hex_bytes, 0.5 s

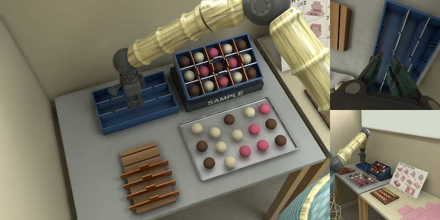R -182 1137 774, -1 100 -1, -31 1 95, 22. Base. Camera 2100, -5 84 54, 100 6 0

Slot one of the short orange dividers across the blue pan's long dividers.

8F42147DC800800800CDB800800800
